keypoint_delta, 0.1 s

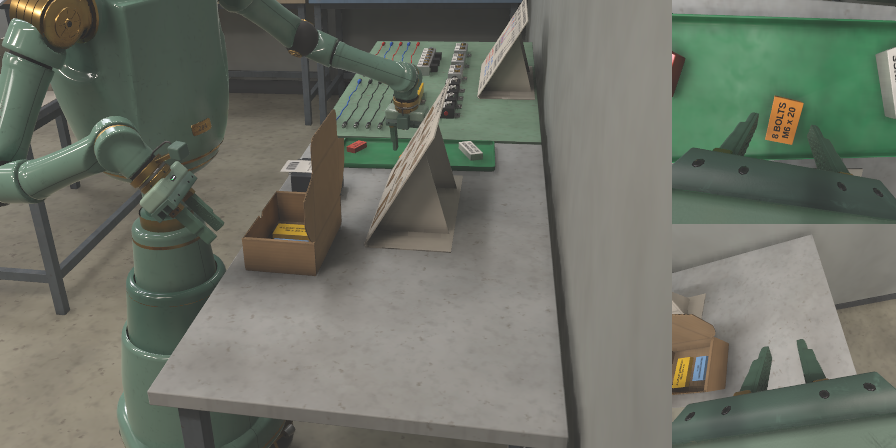R -236 579 1143, 67 74 -8, -15 2 -99, 36. L 172 761 1965, 7 99 15, 92 -1 -38, 69. Base. Camera 805, -2 45 89, 100 4 0

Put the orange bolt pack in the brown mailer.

R500500500 L499518500501500500501501500 B500500500
